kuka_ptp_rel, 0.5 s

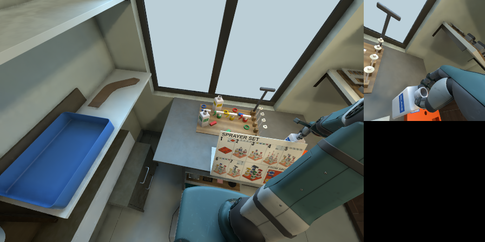R joints 41 27 110 7 0, 501 -363 241, 0 0 -100, 75 -66 0, 17, tips 15 30 124, 25 62 126, 6 62 125. Torso joints 671. Base. Camera 14 187 855, 60 11 -79, 19 -98 0

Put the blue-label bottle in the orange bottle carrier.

PTP_REL {A1 5.26, A2 12.80, A3 -15.35, A4 2.52, A5 0.13}
GRIP(2.3)
SET_thumb({thumb_x 1.1, thumb_y 0.8, thumb_z -0.9})
SET_index({index_x -0.2, index_y -0.9, index_z -0.8})
